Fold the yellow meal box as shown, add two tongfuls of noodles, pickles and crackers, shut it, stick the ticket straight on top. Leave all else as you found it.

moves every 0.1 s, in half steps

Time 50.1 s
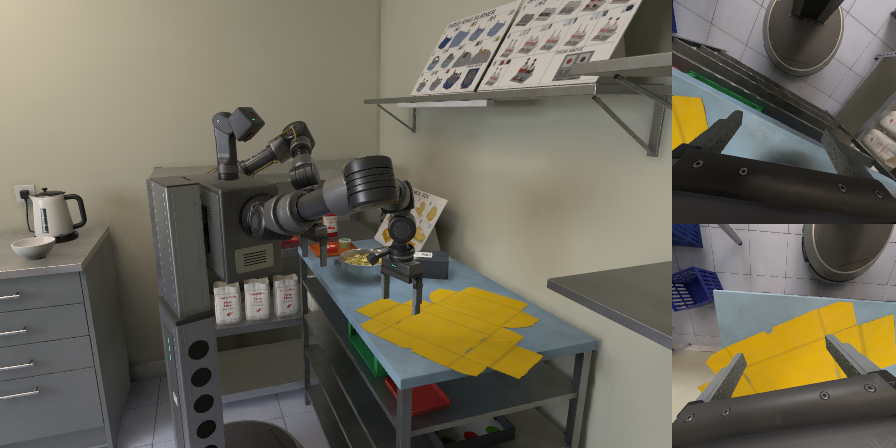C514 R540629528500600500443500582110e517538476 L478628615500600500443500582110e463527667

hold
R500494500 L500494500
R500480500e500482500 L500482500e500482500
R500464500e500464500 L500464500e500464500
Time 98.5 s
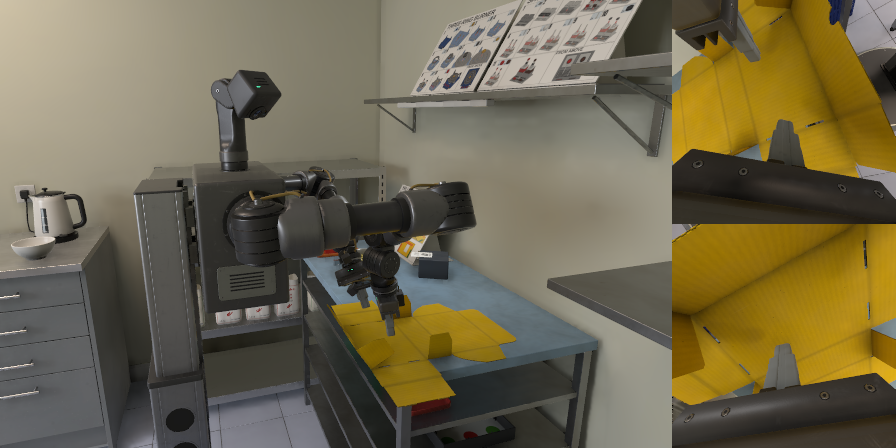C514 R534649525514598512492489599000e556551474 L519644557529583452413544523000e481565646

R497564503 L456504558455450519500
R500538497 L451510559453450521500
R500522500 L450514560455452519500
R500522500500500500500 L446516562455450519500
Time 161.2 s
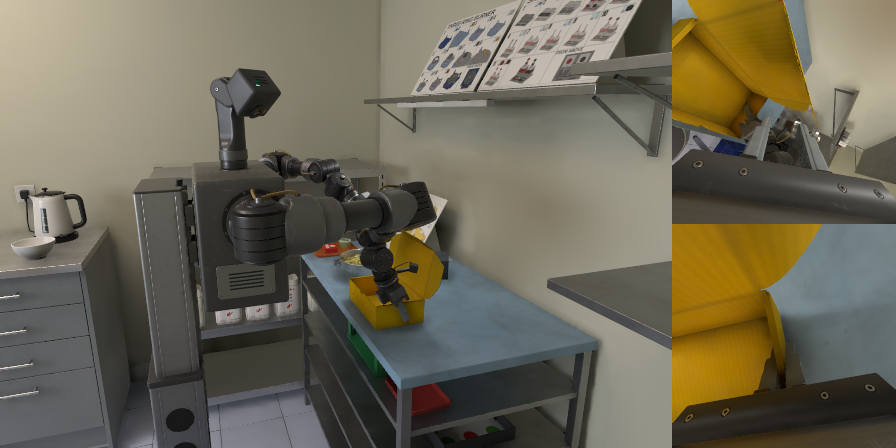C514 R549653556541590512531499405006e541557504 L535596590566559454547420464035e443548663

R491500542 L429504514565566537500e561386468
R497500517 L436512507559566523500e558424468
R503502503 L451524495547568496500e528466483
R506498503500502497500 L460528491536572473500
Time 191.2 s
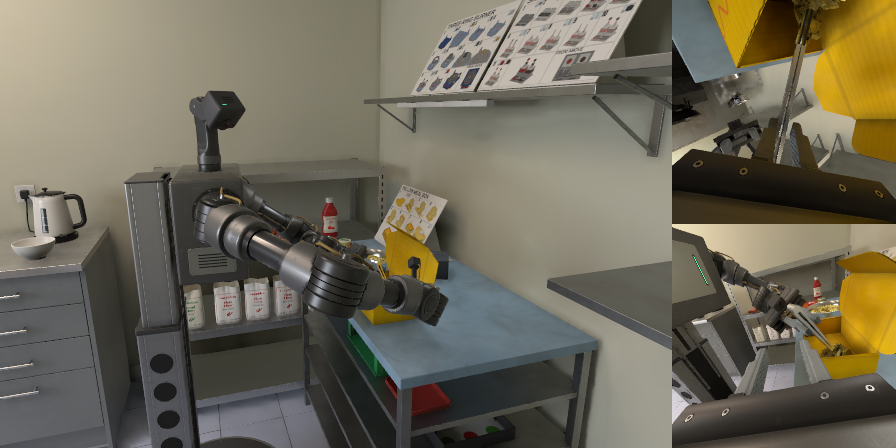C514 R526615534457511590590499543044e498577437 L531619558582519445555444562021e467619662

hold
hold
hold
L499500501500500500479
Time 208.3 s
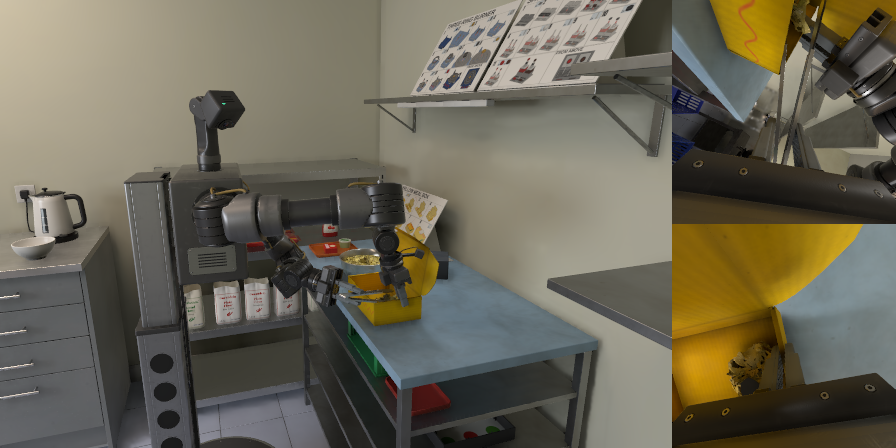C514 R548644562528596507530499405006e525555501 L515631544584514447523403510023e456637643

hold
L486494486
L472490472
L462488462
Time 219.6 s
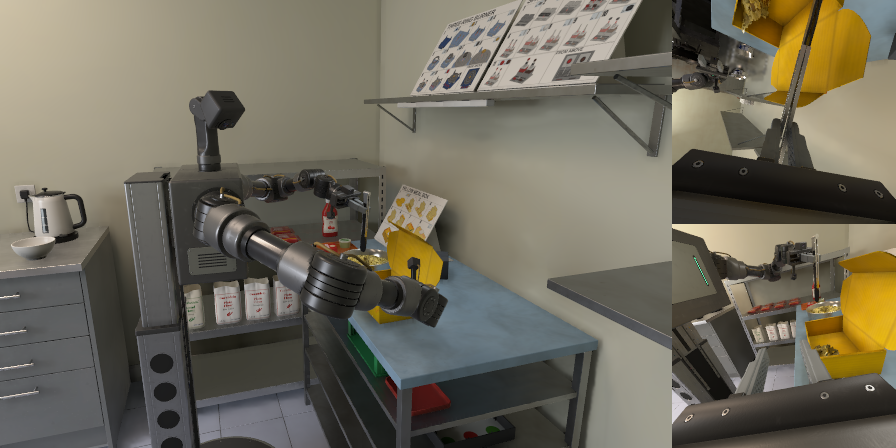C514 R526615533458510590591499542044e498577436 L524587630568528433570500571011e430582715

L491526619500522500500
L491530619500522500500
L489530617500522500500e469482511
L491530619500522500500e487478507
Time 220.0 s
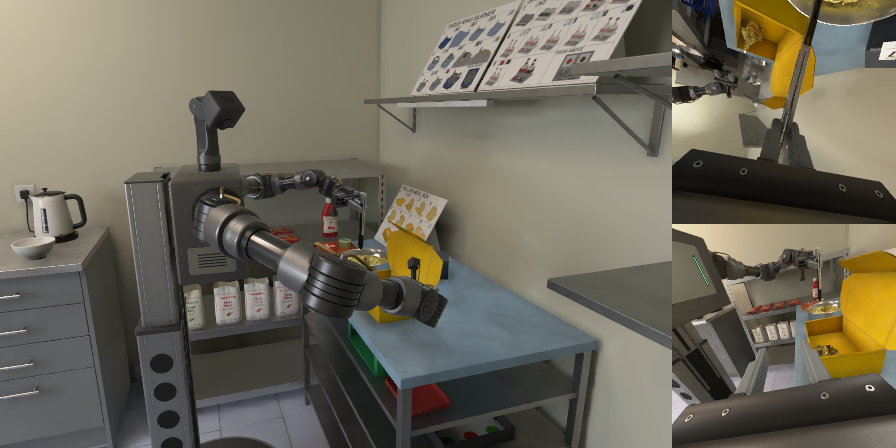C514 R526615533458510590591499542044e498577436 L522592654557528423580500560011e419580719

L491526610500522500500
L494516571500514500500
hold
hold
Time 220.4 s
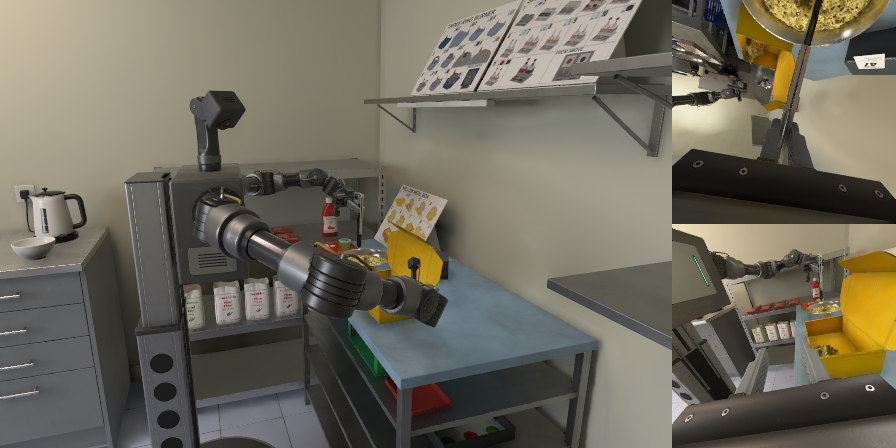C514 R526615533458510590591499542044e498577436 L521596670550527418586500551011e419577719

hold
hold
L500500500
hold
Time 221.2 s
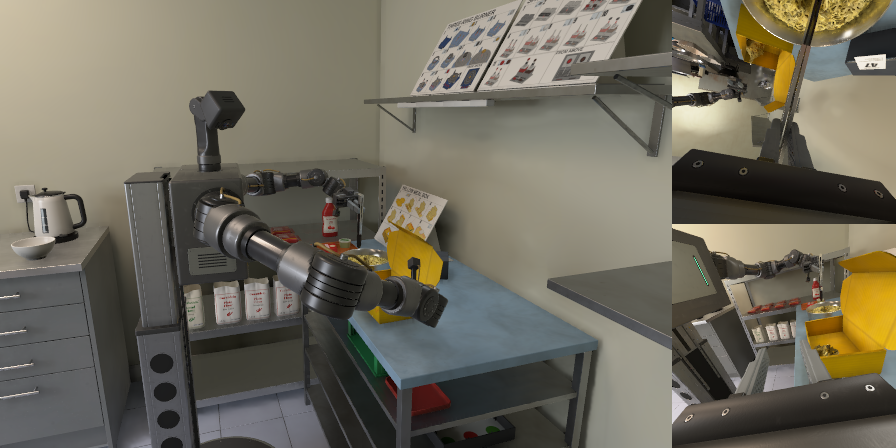C514 R526615533458510590591499542044e498577436 L521596670549528418586500551011e419577719

L500528500500500500515
L500556500
L499566499
L500554500
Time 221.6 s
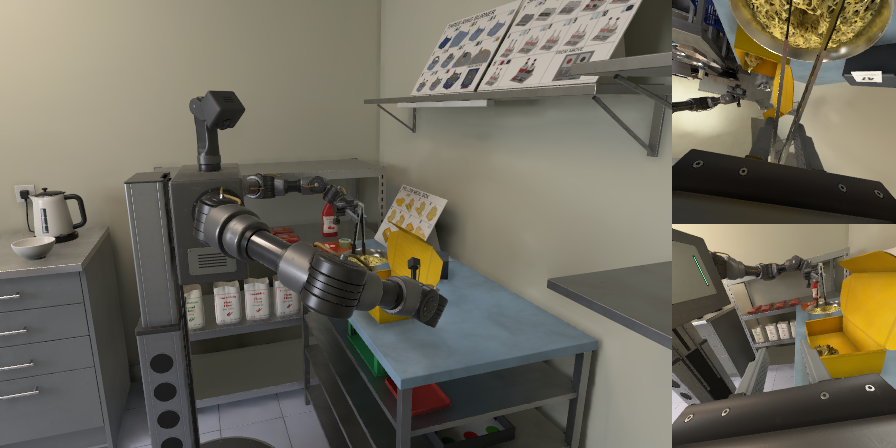C514 R526615533458510590591499542044e498577436 L521606669549528418586500551027e420580719

L500546500
L499542499
L499544499
L500542500500500500490
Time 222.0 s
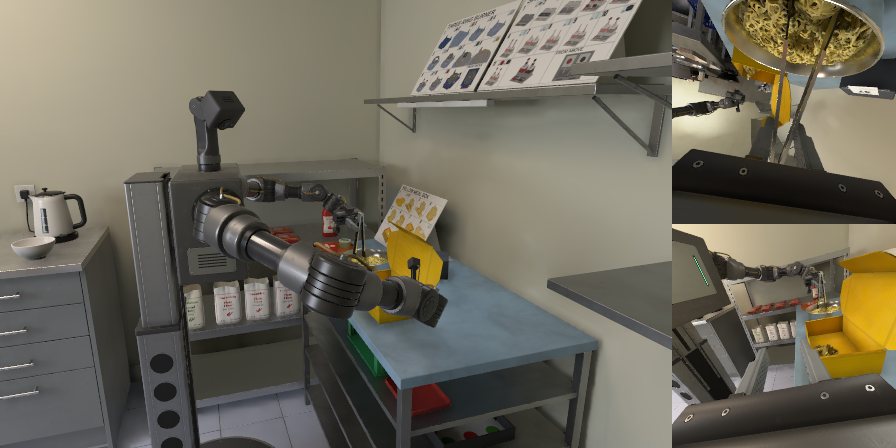C514 R526615533458510590591499542044e498577436 L521615669549528417586500551027e420584718

L500528503500500500490
L500512503500500500490
L499502501500500500490
L500502500501500501490
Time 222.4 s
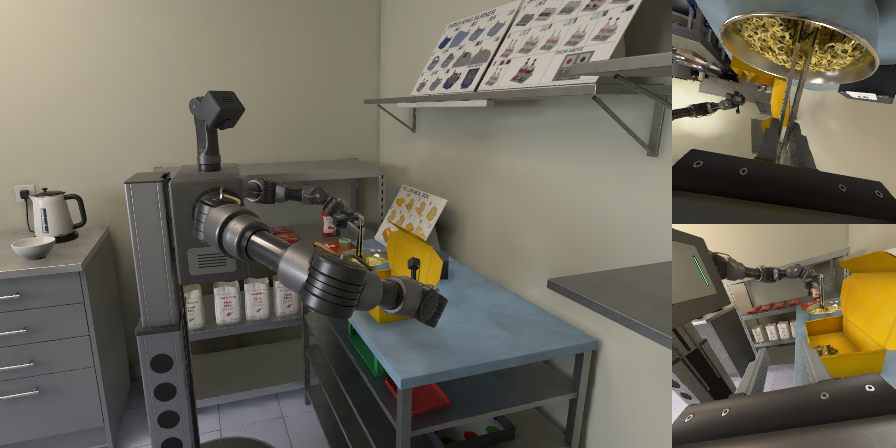C514 R526615533458510590591499542044e498577436 L521617669549527417586500551015e420585717

L500500500501500501492
L500500500500500500493
L500500500500500500494
L500496500500500500494
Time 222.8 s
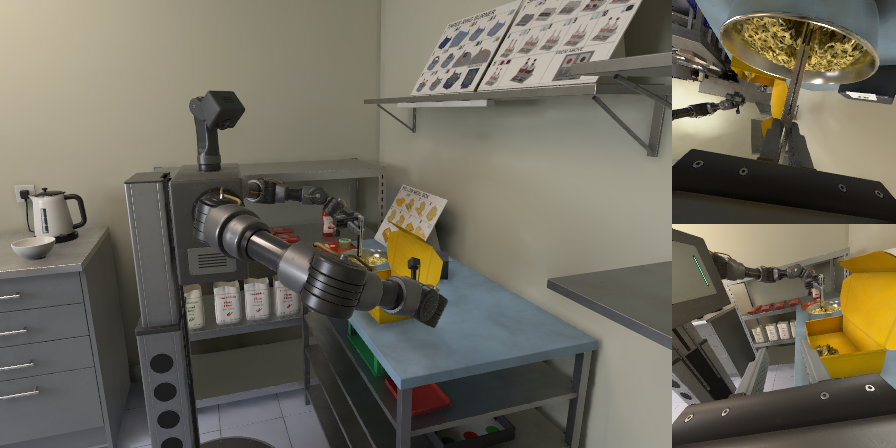C514 R526615533458510590591499542044e498577436 L521617669549527417586500551011e420585717

L500470500500500500494
L500440500
L503418494
L506410489500500500500
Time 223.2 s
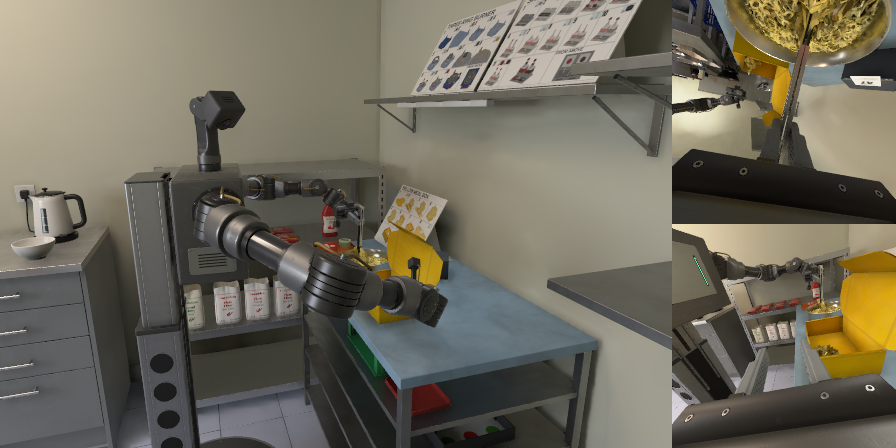C514 R526615533458510590591499542044e498577436 L521605669549528417586500551011e420582718

L509402483
L512400475
L512406455500496500500e514470503
L512418435499492499500
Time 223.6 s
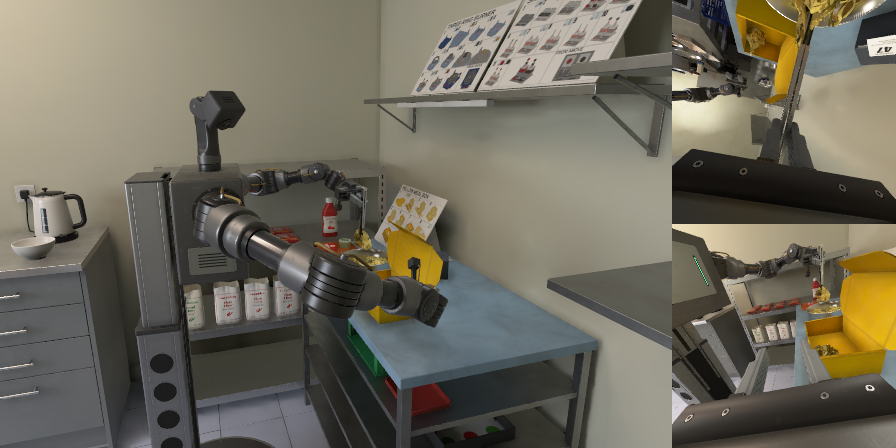C514 R526615533458510590591499542044e498577436 L524587662551528418585500553011e422576719

L506446410499484499500
L504472387499478499500
L502488377500474500500
L501492376500474500500
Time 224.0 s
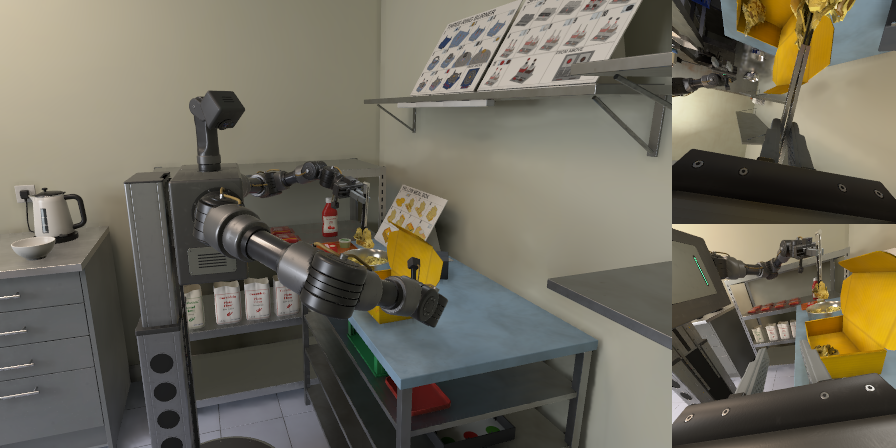C514 R526615533458510590591499542044e498577436 L525581640563528427576500565011e425578718

L502494374500474500500e564512476
L501494384497476500500e574508469
L499496425499484499500
L499498470
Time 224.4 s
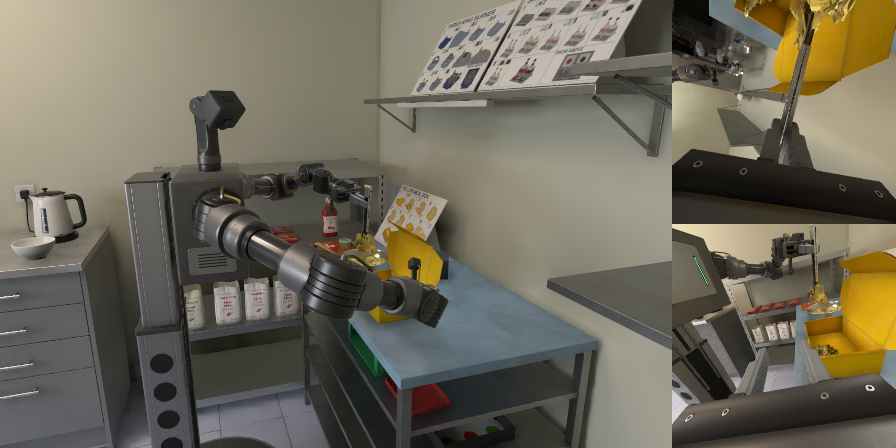C514 R526615533458510590591499542044e498576436 L525580620572527437566500575011e438580712

hold
hold
hold
hold
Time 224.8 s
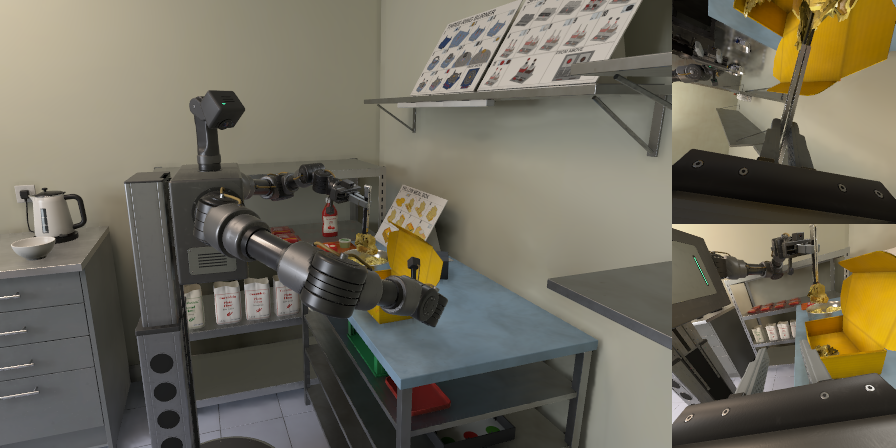C514 R526615533458510590591499542044e498577436 L525580621572527436566500575011e438580712

hold
hold
hold
hold
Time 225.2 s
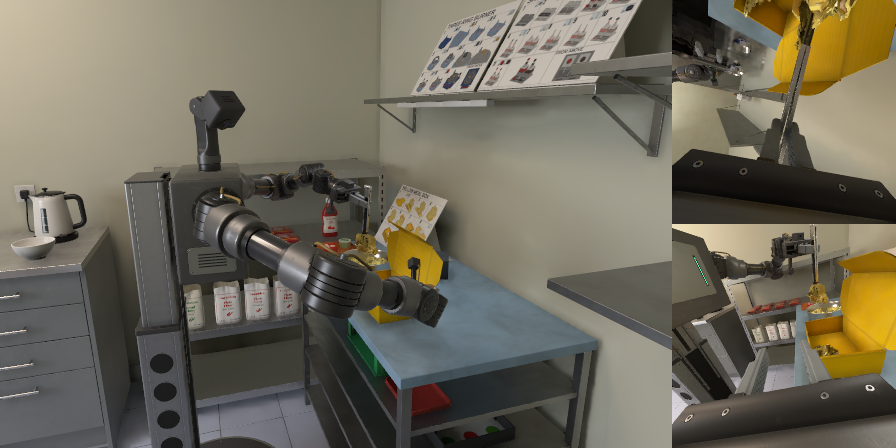C514 R526615533458510590591499542044e498577436 L525580621572527436566500575011e438580712

hold
hold
hold
hold
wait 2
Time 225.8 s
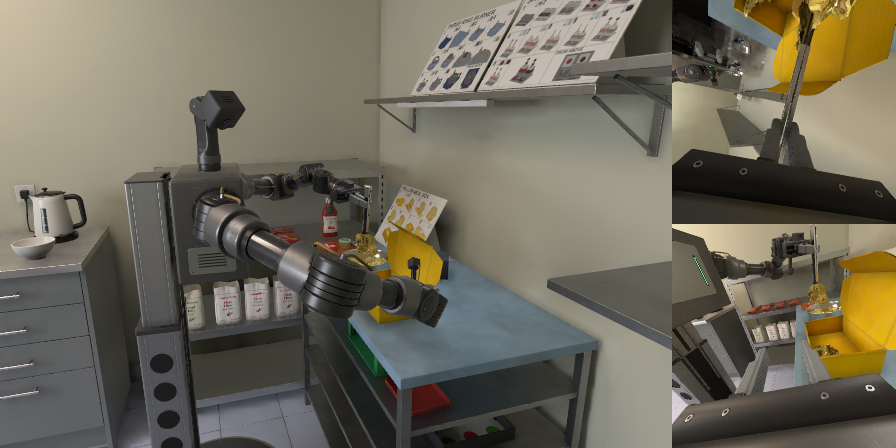C514 R526615533458510590591499542044e498577436 L525580621572527436566500575011e438580712

hold
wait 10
L510506445510500493500
L522512391520500483500
L529516356526500478500
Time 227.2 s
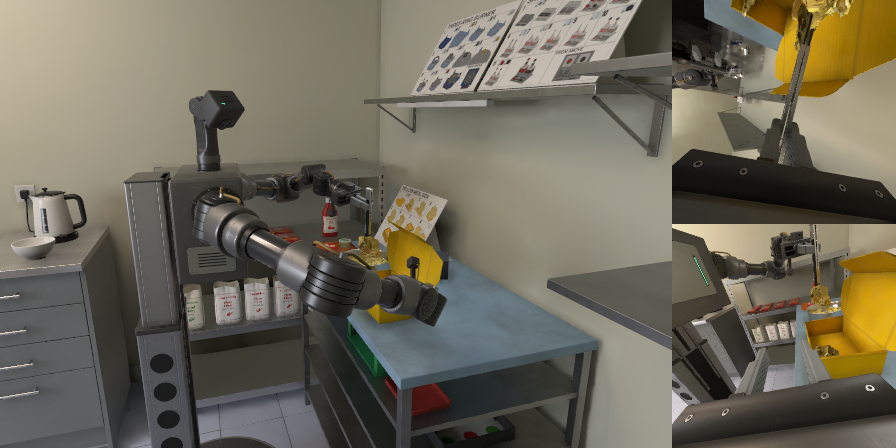C514 R526615533458510590591499542044e498577436 L526581614573527438566494575011e448581706

L531516352527500476500
L529514356527500476500e618512384
L525516363527500476500e603514376
L524532370527500476500e580540376
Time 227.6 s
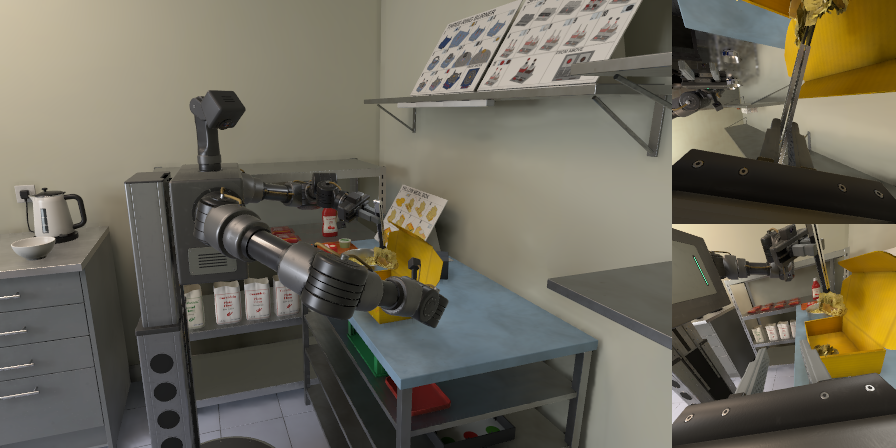C514 R526615533458510590591499542044e498576436 L532584585578526442563470572011e472585684

L526554381527500476500e549576384
L528590414523500480500e502614417
L523616452519498485500e468626447
L516616485511498489500e455606474
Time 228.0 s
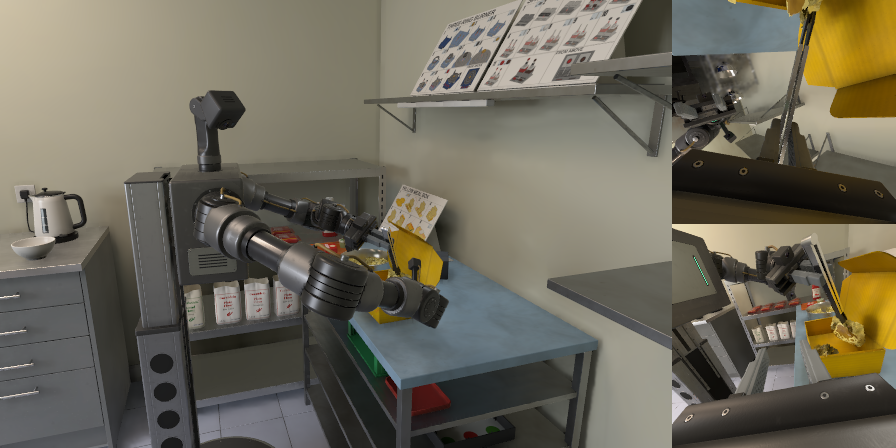C514 R527615532458510590591499542044e498576436 L538601563581524447557448564012e475604666

L510600499506498492500e461576486
L508580503
L507568501503500497510
L506540500
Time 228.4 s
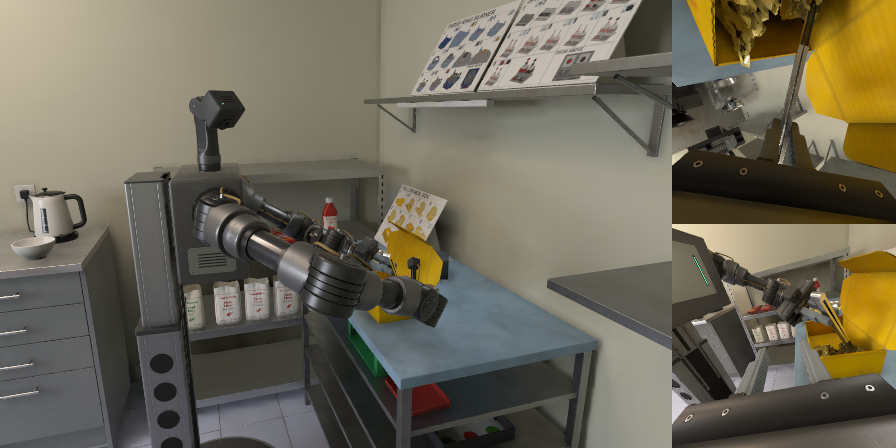C514 R526615533458510590591499542044e498577436 L540618563582523448555444562017e468616664

hold
L500502503500500500497
hold
hold
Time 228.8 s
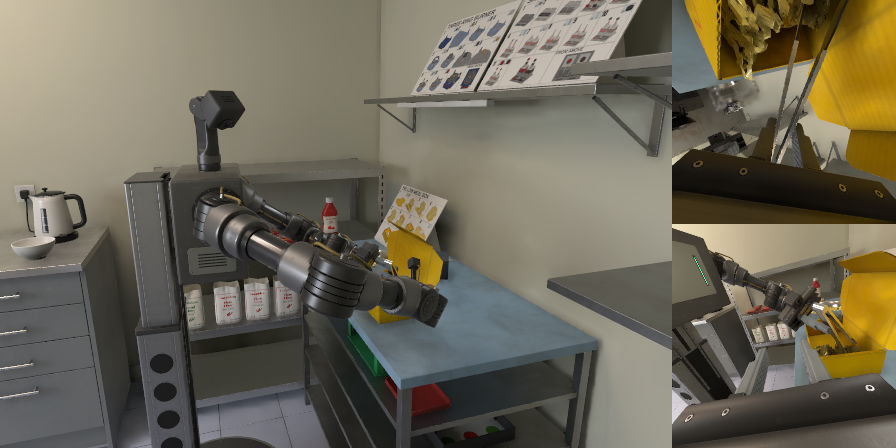C514 R526615533458510590591499542044e498577436 L540620563582523448555444562021e468617664

hold
hold
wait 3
L493476487
L486450477
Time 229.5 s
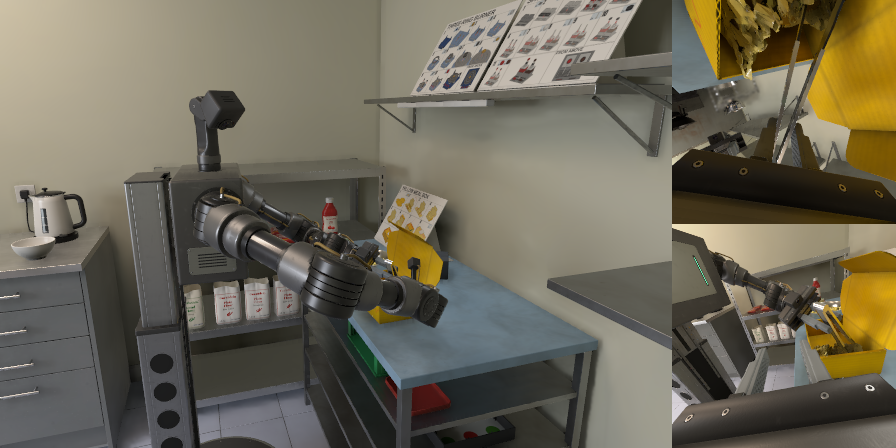C514 R526615533458510590591499542044e498577436 L540619562582523448555444562021e468617663

L482428481497500503500
L480420500493500507500e527456507
L481408538486500511500e522432543
L480404573480500517490e515406572
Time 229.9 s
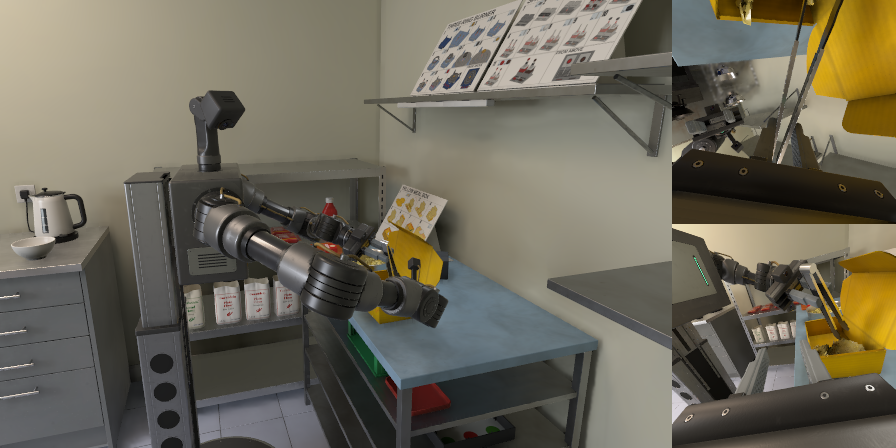C514 R526615533458510590591499542044e498577436 L536603562581524447557450565021e473608665

L475418603477500520490e494402599
L471438619477500520491e467408611
L467462628479500521493e437434621
L464472634479500521494e411450621
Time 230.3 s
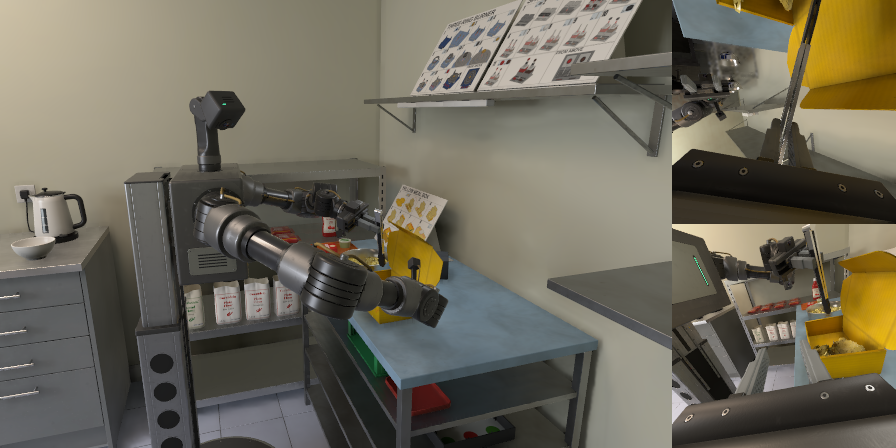C514 R526615533458510590591499542044e498577436 L531589585578526443562468572011e468591687

L462480633479500521494e393464617
L464482626480500517494e385468602
L477488582486500511500e420482562
L491496534
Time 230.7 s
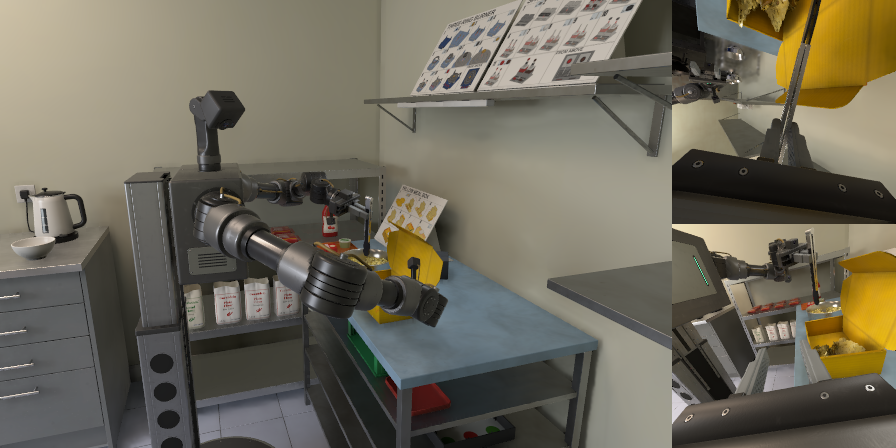C514 R526615533458510590591499542044e498577436 L524586609575527440565485575011e448585706

hold
hold
hold
L501500555494510500500
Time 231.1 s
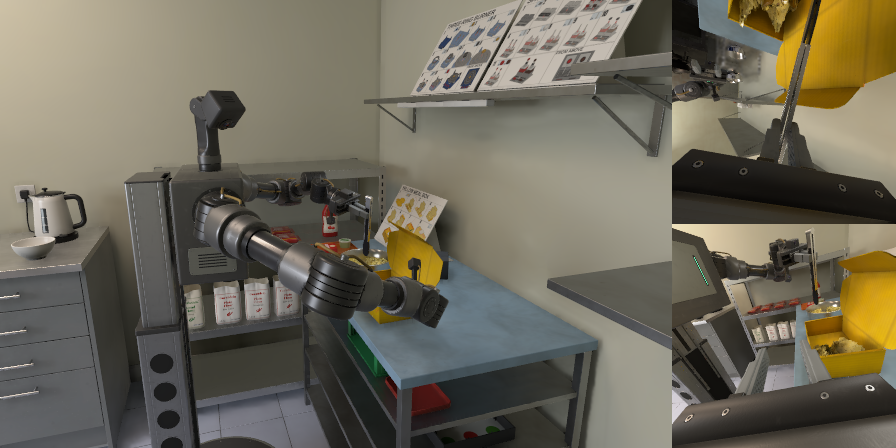C514 R526615533458510590591499542044e498577436 L525586609575527440565486575011e447585706

L503502609487520501500
L505502641484526501500
L503502640484526498500
L505504636486526500500
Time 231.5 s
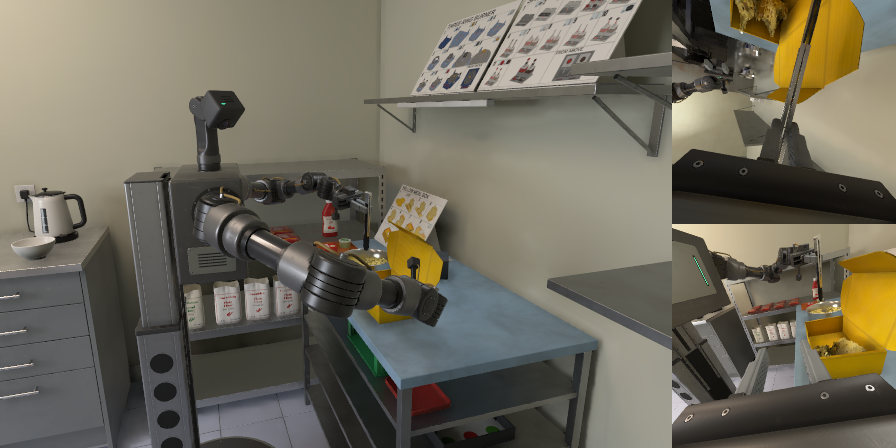C514 R526615533458510590591499542044e498577436 L525586630566523428575493566011e428585715

L505508633487528501500
L496516624501532499500e493464510
L488524616520536494500e523448503
L479528599543540489500
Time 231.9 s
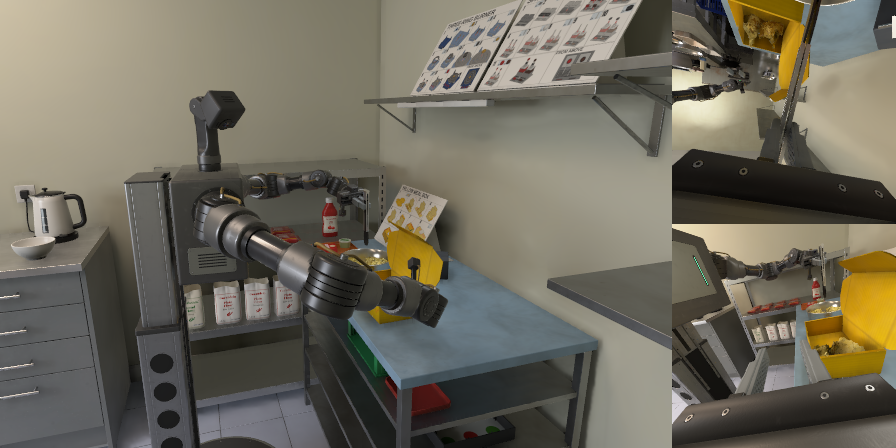C514 R526615533458510590591499542044e498577436 L525590659547522415588492546011e425579717

L475528578555544485500
L474532568567548482500
L470536569572548482500
L467542572575550482500
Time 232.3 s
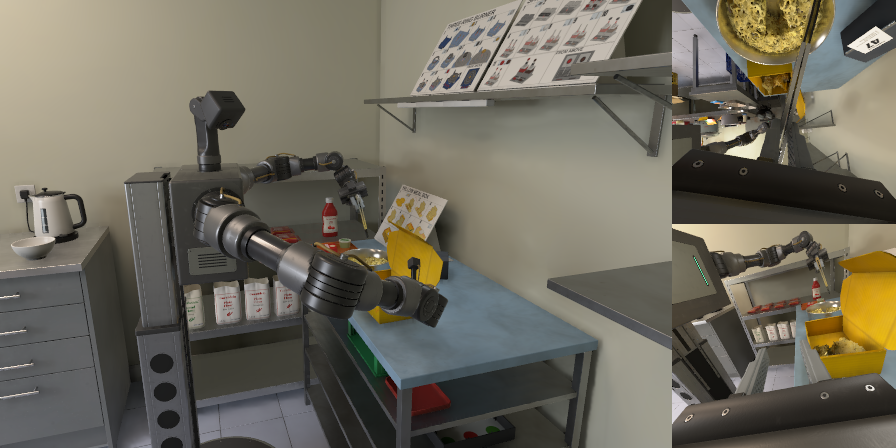C514 R526615533458510590591499542044e498577436 L521596673528548417595471514011e438557714

L466552573579554481500e550388457
L468560568581558482500e534406461
L470568561581560482500
L473574555581562482500
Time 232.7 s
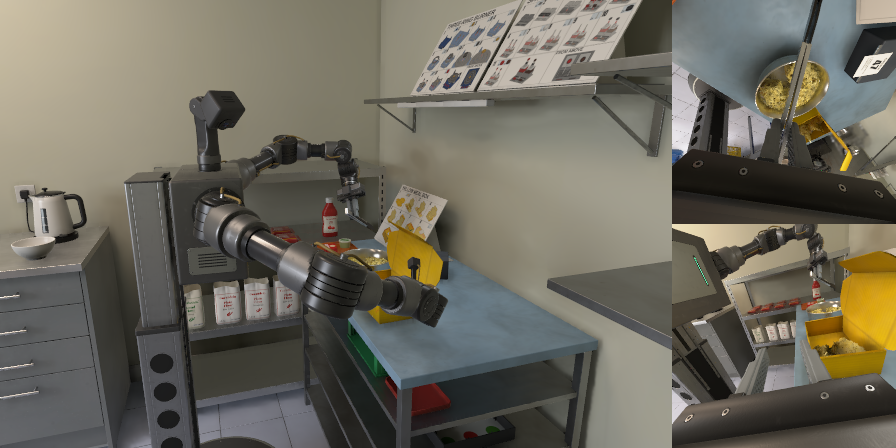C514 R526615533458510590591499542044e498577436 L514607687510583445585464462011e445539706

L476580549581560482500
L481584544574554484500
L484594535555542488500e497530511
L488606525537528492500e503556514
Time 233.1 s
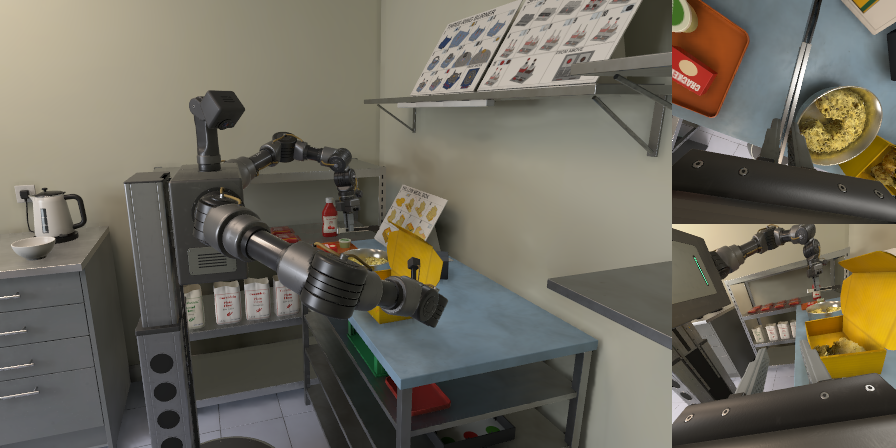C514 R526615533458510590591499542044e498577436 L510626697509599492555489417011e445539707

L494620514518514496500
L499616504
L499598499
L497574497
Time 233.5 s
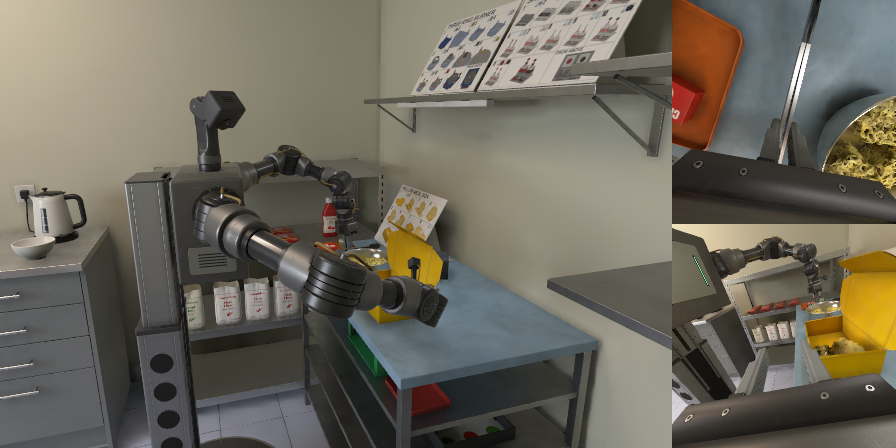C514 R526615533458510590591499542044e498577436 L509648699510600499550495414011e447552708

L494556497
L494538497501500499539
L496518499
hold
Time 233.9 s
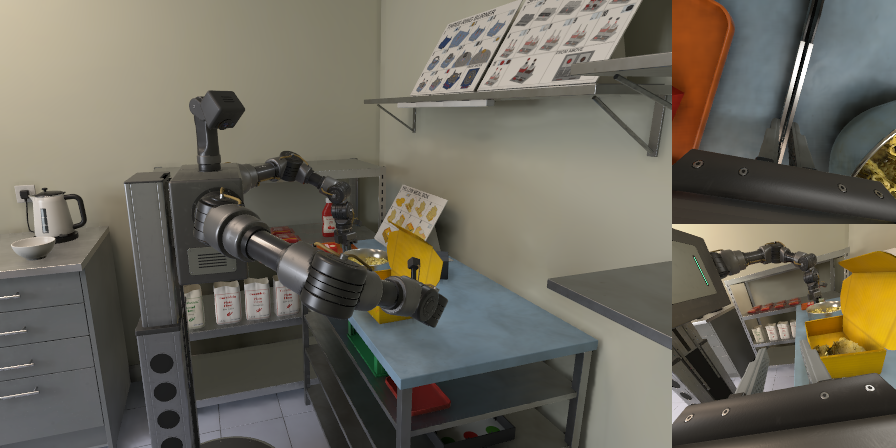C514 R526615533458510590591499542044e498577436 L508657699511599500550495413022e448557708

hold
hold
hold
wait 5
L499498499
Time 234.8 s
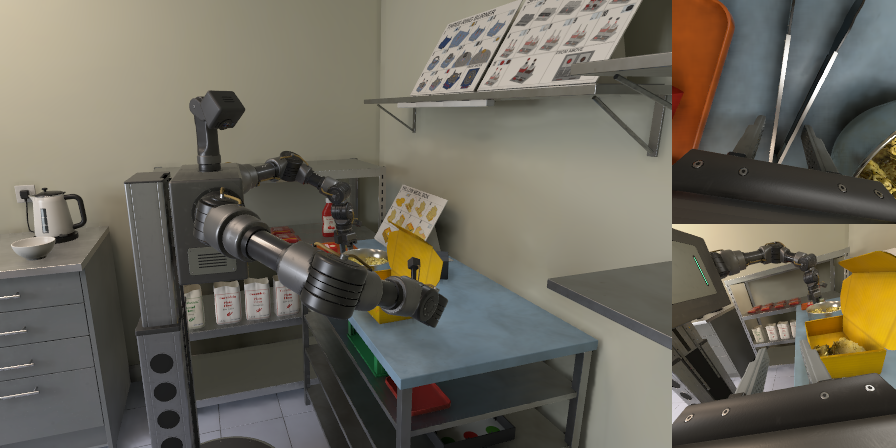C514 R526615533458510590591499542044e498577436 L508657699510599500550495413050e448557708

hold
hold
hold
L506464506
L510432516501500499528
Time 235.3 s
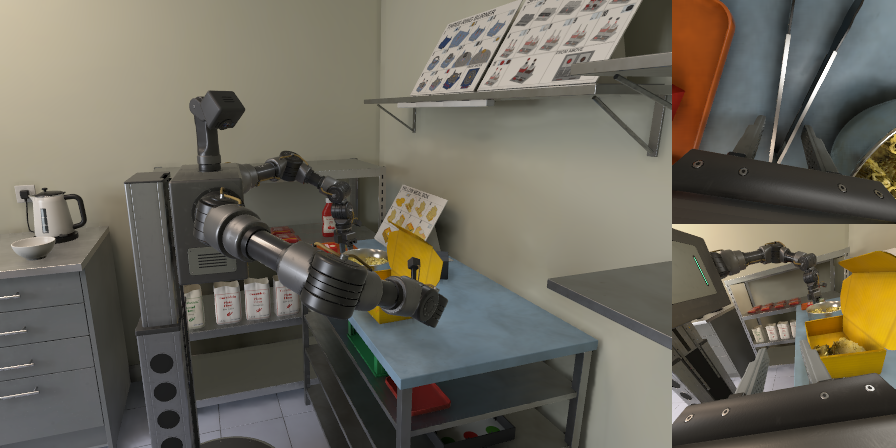C514 R526615533458510590591499542044e498577436 L508655699510599500550495413050e448556708

L507424547506496492500
L498442583511492486500
L493460616516490482500
L492472629519490479500
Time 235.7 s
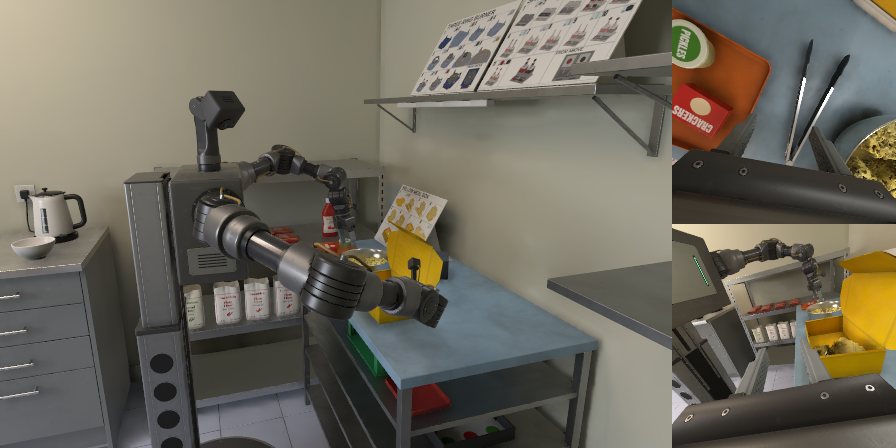C514 R526615533458510590591499542044e498577436 L509642714519598507553496415078e439551712

L489478631520490478500
L489478631520488478500
L491476630520488478500
L491478622521490479500e450524518
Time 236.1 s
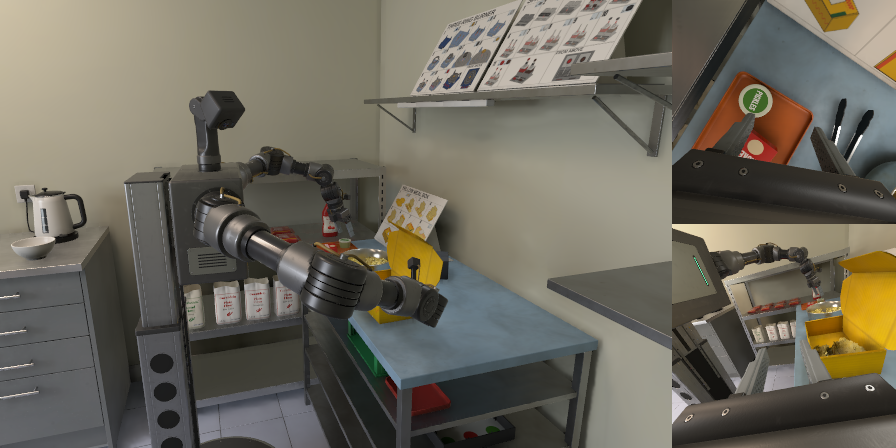C514 R526615533458510590591499542044e498577436 L507637740532592522559498419078e427553718

L492486581514494486500e465522512
hold
L503498503
hold
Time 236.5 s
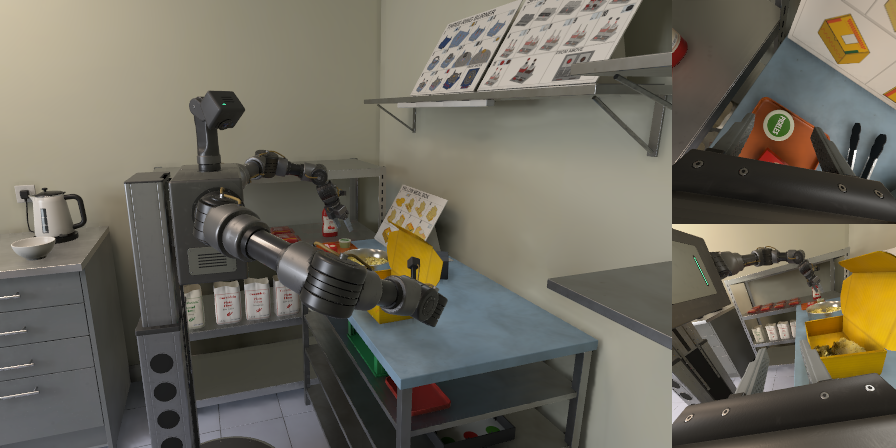C514 R526615533458510590591499542044e498577436 L506636751537589528561500421078e423555719

hold
L500500500
L499508501500496500500
L494542503500476500500
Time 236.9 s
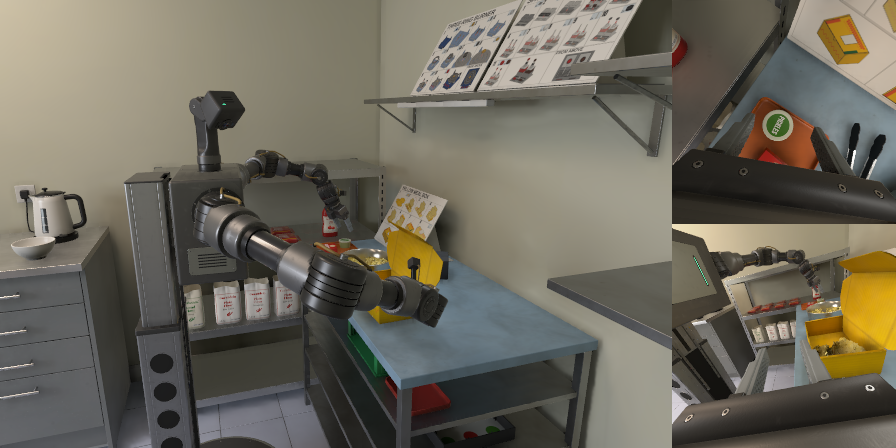C514 R526615533458510590591499542044e498577436 L506636751537588529562500422078e423556719

L493578504500458500500
L497586506500466500500
L501570504500486500475
L501538504
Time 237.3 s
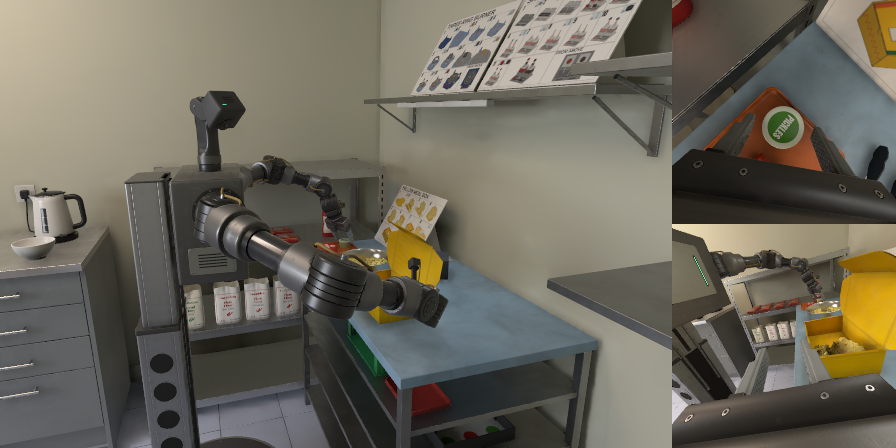C514 R526615533458510590591499542044e498577436 L505651752530589536577500436073e429563717

L499512501
hold
hold
hold
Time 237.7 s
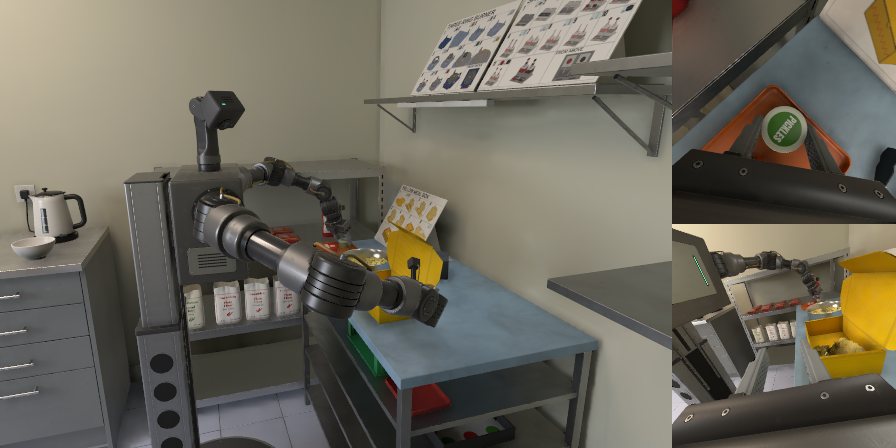C514 R526615533458510590591499542044e498577436 L505653752530588536577500436056e430563717

L500500500500500500496
hold
hold
hold
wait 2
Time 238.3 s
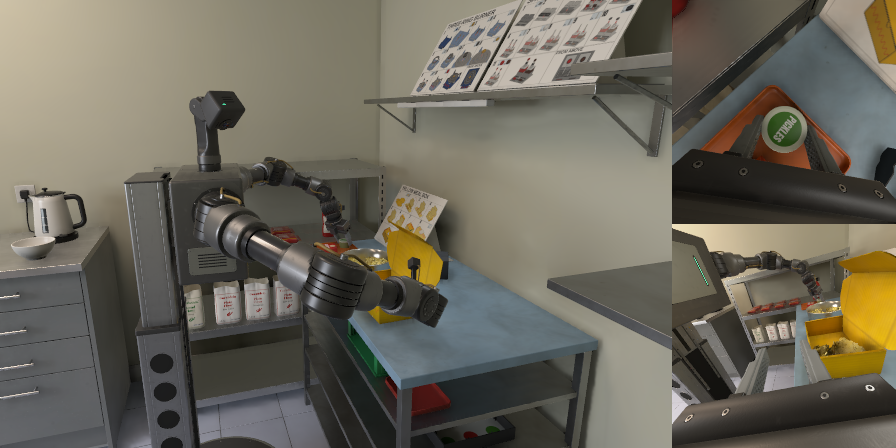C514 R526615533458510590591499542044e498577436 L505653752530588536577500436056e430563717

L500466497
L501430490
L507402465
L512398435e497444497
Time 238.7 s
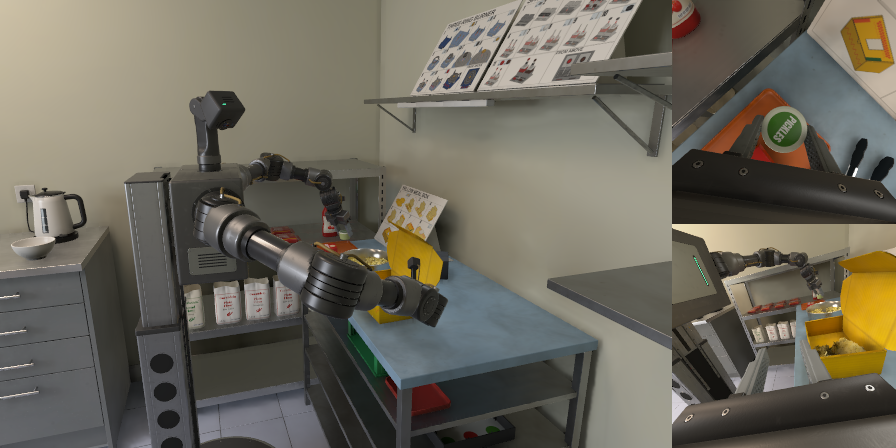C514 R526615533458510590591499542044e498577436 L506641749531588535576499436056e427558718

L516412405501504501500
L516436386501510501500
L512466373500516500500
L509486367499518501500
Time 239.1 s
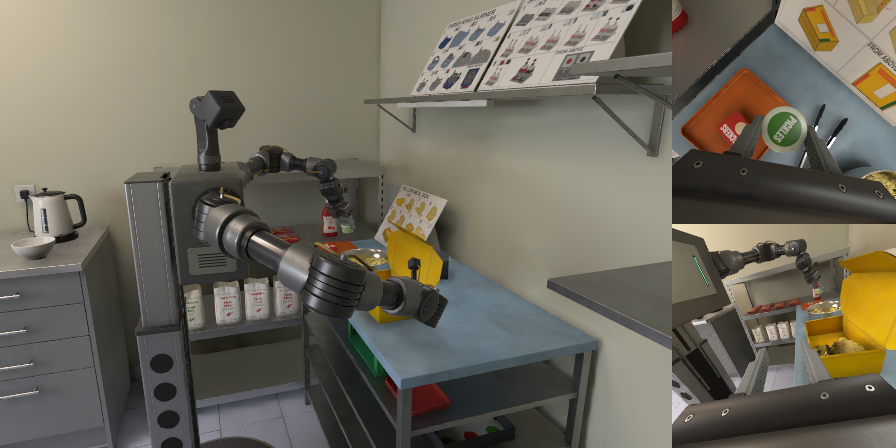C514 R526615533458510590591499542044e498577436 L509627724534588534571500430056e429550717

L507498364499520501500
L508500360499522501500e547484479
L508502360499522501500e557480472
L510500359499520501500e567480465
